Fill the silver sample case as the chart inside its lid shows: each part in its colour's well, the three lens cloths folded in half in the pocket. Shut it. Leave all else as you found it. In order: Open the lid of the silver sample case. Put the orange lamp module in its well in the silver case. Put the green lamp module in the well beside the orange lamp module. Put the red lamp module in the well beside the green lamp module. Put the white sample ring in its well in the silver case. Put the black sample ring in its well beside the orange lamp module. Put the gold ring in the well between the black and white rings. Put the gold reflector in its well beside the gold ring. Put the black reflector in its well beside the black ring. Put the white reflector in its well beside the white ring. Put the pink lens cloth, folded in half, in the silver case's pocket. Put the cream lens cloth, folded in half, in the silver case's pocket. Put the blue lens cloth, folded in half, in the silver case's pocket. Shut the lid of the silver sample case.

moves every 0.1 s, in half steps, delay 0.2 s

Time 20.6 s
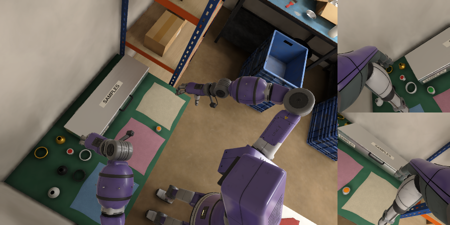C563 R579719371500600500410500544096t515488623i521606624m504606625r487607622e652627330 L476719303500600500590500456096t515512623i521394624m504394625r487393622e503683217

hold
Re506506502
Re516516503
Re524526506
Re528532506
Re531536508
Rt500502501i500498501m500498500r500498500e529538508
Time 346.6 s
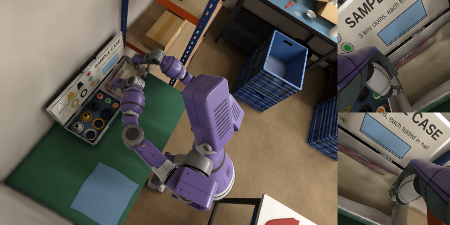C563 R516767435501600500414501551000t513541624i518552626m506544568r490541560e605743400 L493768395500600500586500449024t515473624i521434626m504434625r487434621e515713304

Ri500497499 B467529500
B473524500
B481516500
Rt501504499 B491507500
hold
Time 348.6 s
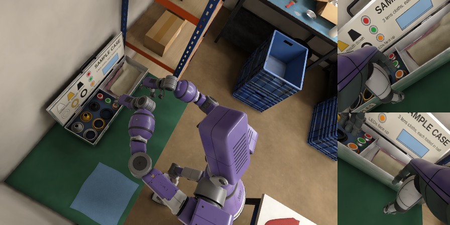C563 R531767397496600503413495549052t514501625i516594627m506544574r490540565e624748376 L501759371493600504586508450064t515492624i521414626m504414625r487414622e519709280

R484506411 L491460487505498510500
R482504413500500502500i500500499 L489458485507498512500i500499500
R480504415 L489460483507498510500
R480504413502500502500i499500500 L487462481505498508500
R480504415t500501501i499499500 L486466477503498508500
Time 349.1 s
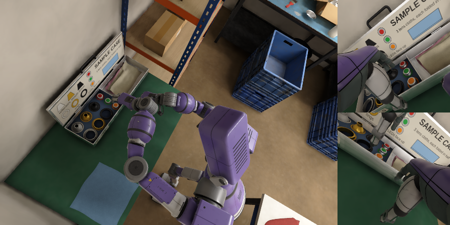C563 R527769374493600503413492549058t515497624i516597626m506544574r490540566e618755369 L498748367483598510585520452083t515503624i521404626m504404625r487404621e515703275

R482504415t500501500 L484468475503498508500
R480506415i500499500 L482470473505496508500
R478506417500500502500 L482472473504496506500
R476506417 L482474471502496506500
R474506418500498500500 L480476469502496506500e486496473
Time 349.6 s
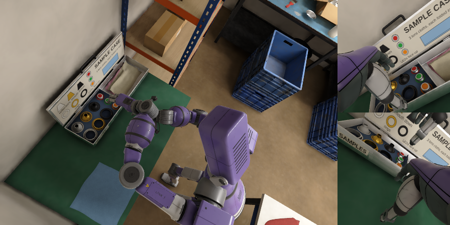C563 R522770351492600505413491549057t515498624i515596626m506544574r490540566e608762359 L494739361476596513585528455084t515503624i521404626m504404625r487404621e510699268

R472508418 L480478467502496504500
R473508420 L480480467500496504500
R472508416 L480478467500496504500
R472506418e455502453 L480478467502496504500
R470508418 L478476467502496506500
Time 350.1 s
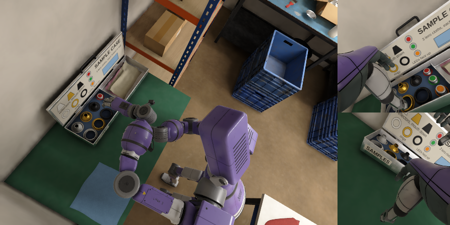C563 R516771331492600505413490548057t515498624i515596626m506544574r490540566e598765348 L489733353471595514585532458084t515503624i521404626m504404625r487404621e507698262

R470508418500498498500 L478476467502496506500
R472508418 L480478467502496504500
R473508420 L480480467502496504500
R472508416498498500500e459486459 L480478467502496504500
R472506416e447472479 L480476467500496504500
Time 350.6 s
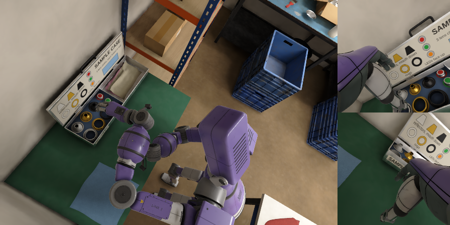C563 R507774306493600505412491548057t515498624i515596626m506544574r490540566e585765330 L482726344466593515585537463084t515503624i521404626m504404625r487404621e504695252

R472510418e441462488 L480478467500496506500
R475514422498500498500e441458486 L480480469502496506500
R479522427496498494500e451462483 L480480469502496504500
R484530439493498492500e461468483 L482480473502496504500
R489532459493498492500e473476492 L487484479
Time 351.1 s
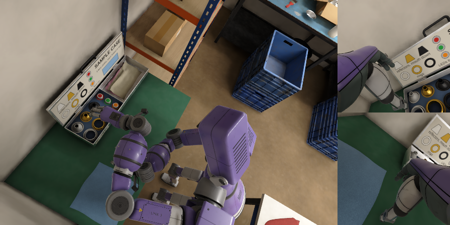C563 R500777284494600504412493547057t515498624i515596626m506544574r490540566e570755325 L477720335461591515584542466084t515503624i521404626m504404625r487404621e502692244

R494528476495498492500e482482499 L491490487500498502500
R499514490e492492503 L496496494
R500504498498500498500
R500500500
hold
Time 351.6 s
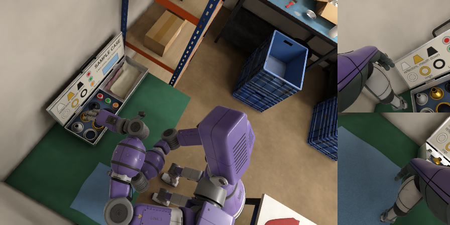C563 R499783276500600501411500546057t515498624i515596626m506544574r490540566e565751323 L474717331459590515584544468084t515503624i521404626m504404625r487404621e502691241

hold
hold
R498502500e493492509
R498504500e491488513
R498506500e493488511
R496506500e493490509
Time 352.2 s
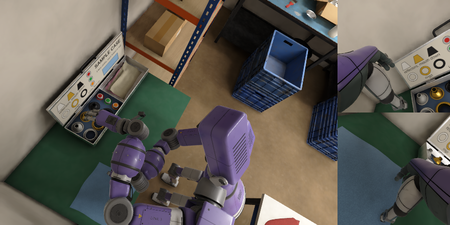C563 R498784276500600500411500546057t515498624i515596626m506544574r490540566e564750325 L474717331459590515584544468084t515503624i521404626m504404625r487404621e502691241

R496506500e493492509
R498506500498498500500e495492508
R498506500e495490508
R498508500e494490506
R500508500e492492505
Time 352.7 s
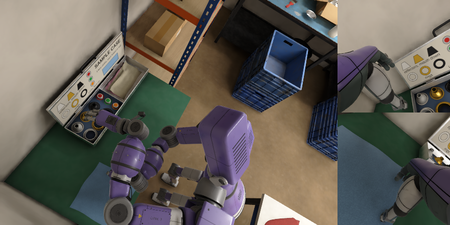C563 R498785276500600500411500546057t515498624i515596626m506544574r490540566e563747327 L474717331459590515584544468084t515503624i521404626m504404625r487404621e502691241

R500506498e492492507
R500506500e492490507
R500504500e492490505
R500504500e494490504
Re496494502
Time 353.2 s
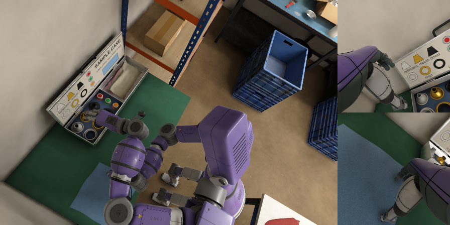C563 R497787276500600499411500545057t515498624i515596626m506544574r490540566e561745328 L474717331459590515584544468084t515503624i521404626m504404625r487404621e502691241

R500500500t500500501
hold
hold
hold
hold
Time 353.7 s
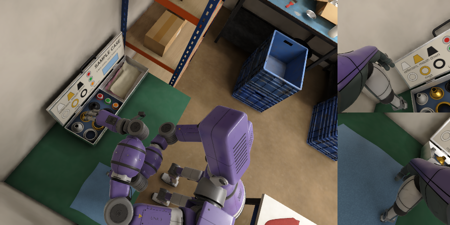C563 R497787276500600499411500546057t515498625i515596626m506544574r490540566e560744329 L474717331459590515584544468084t515503624i521404626m504404625r487404621e502691241

hold
Rt500501500i500497500
R500504502t500508501i500491501m500500498r500500498
Rt501514501i501485501m500500497r500500497
R500506502i501488501m500500497
Rt500507500i500494500m500500497r500500497
Rt500503500i500498500m500500497r500500497
R500506500t500501500i500499500m500500497
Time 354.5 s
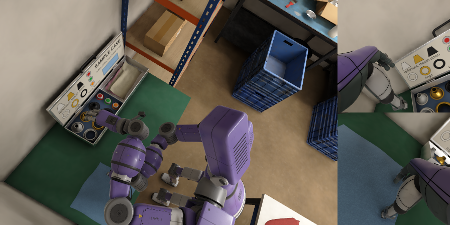C563 R497787276500600499411500545047t515504626i515587626m506544571r490540563e560744329 L474717331459590515584544468084t515503624i521404626m504404625r487404621e502691241

Rt500501500i501500500m500500497r500501497
Rt500500499i500501500r500501499
Rt500499500i500502500m500500501r500501500
Rm500500502r500500502
Rt500504500i500497500m500500503r500500503
Rt501514500i501487500m500500501r500500501
Rt501526498i502475498m500500499r500500499
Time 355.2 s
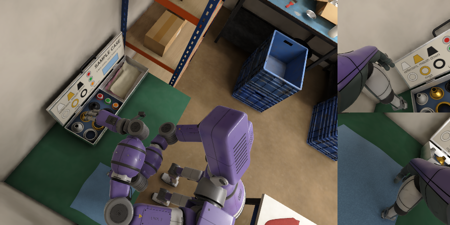C563 R497787276500600499411500545047t515503625i515588626m506544568r490541561e560744329 L474717331459590515584544468084t515503624i521404626m504404625r487404621e502691241

Rt502532496i503469495m500500497r500500497
R500508502t502527495i503475494m500500497
R498506504t502520496i501489497m500500497r500501497
Rt500507499i499500501m500500497
R498504502t499500501i498504502r500501498
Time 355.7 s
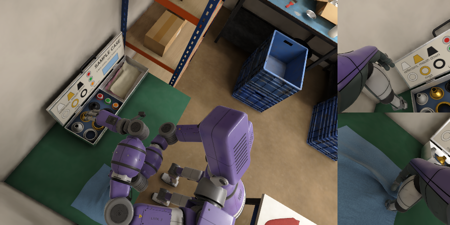C563 R498787275500600499411501545006t516530622i518557621m507544566r490541559e560744329 L474717331459590515584544468084t515503624i521404626m504404625r487404621e502691241

Rt500498501i499504502m500501498r500501498
Ri499503502m500501500r500500499
Rt500498501i499503502m500500502r500500501
Rm500500503r500499503
Rm500499504r500499504
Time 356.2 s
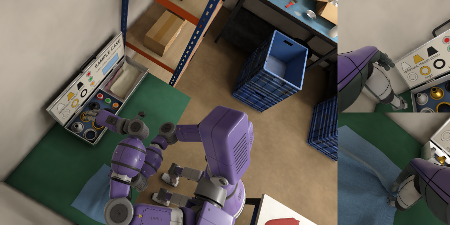C563 R497787276500600499411500545005t515532623i516559623m507545564r490543556e560744329 L474717331459590515584544468084t515503624i521404626m504404625r487404621e502691241

Rm500500504r500499504
Rm500500504r500499503
R500498500t500498501i499504501r500499503
R500494500m500500503e494492502
R498490502e490484505
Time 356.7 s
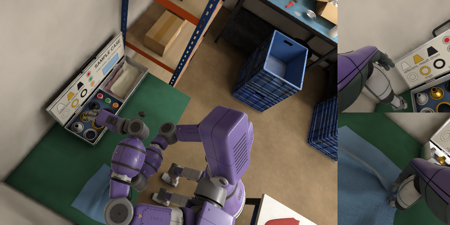C563 R497787276500600499411500545005t515531623i516559624m507544569r490541562e560744329 L474717331459590515584544468084t515503624i521404626m504404625r487404621e502691241

R498488502r500500501e488482507
R498490502t501498501i500503501m499500502r500500503e490484505
Rt501493501i500509501e494492502
R498498500t500488500i499514500m500500502
Rt500484500i500517500
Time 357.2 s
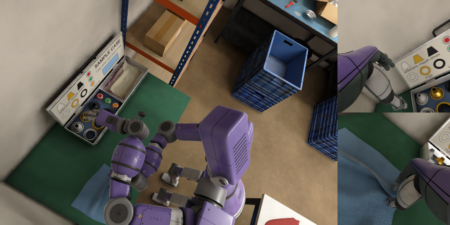C563 R497784276500600499411500546011t515528625i515564625m506544573r490540565e558740330 L474717331459590515584544468084t515503624i521404626m504404625r487404621e502691241

Rt500482500i500518500
Rt500501500i500498500
R498498500t500501500i500498500
R496496502e492488505
R496496502e488482507
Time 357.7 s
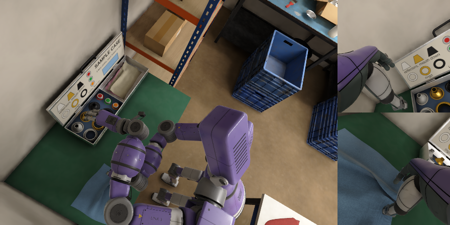C563 R497784276500600499411500546038t515510625i515584626m507544574r490540566e558740330 L474717331459590515584544468084t515503624i521404626m504404625r487404621e502691241

R496496502e490482507
hold
hold
hold
hold
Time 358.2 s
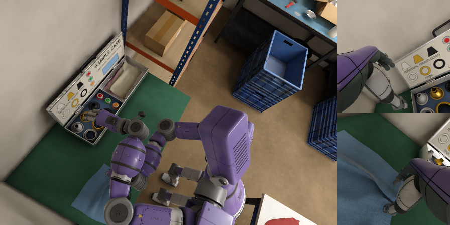C563 R496783276500600499411500545033t515514625i515580626m507544574r490540566e556737331 L474717331459590515584544468084t515503624i521404626m504404625r487404621e502691241

Ri500499500
R500502500t500508499i500492499m500500499r500500499
R500504500t500501500i500498500m500500501r500499500
R500506500t500507499i500493499m499500500r500500499
R500506500t500499500i500502500m500500501r500500501
R498506500t500499500
R498506500502500500500
